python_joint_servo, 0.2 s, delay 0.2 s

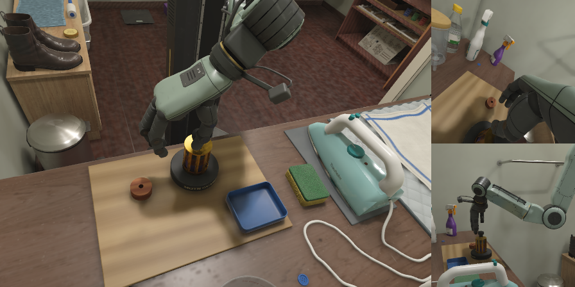R joints 34 13 106 -36 -102 59, 435 -371 141, 0 0 -100, -27 -96 0, 44, tips 23 27 148, 31 91 150, 8 90 150, -13 48 80. Torso joints 776. Camera 727 -541 532, -50 44 -74, 51 85 15
arm.servo_j([0.595, 0.221, 1.847, -0.620, -1.788, 1.022])
arm.gripper.move(0.044)
arm.move_thumb(0.023, 0.027, 0.148)
arm.move_index(0.031, 0.091, 0.150)
arm.move_middle(0.008, 0.090, 0.150)
arm.move_ring(-0.013, 0.048, 0.080)
torso.move(0.776)

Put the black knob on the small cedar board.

arm.servo_j([0.521, 0.166, 1.922, -0.646, -1.840, 1.065])
arm.gripper.move(0.050)
arm.move_thumb(0.020, 0.021, 0.149)
arm.move_index(0.030, 0.091, 0.150)
arm.move_middle(0.008, 0.090, 0.149)
arm.move_ring(-0.013, 0.048, 0.079)
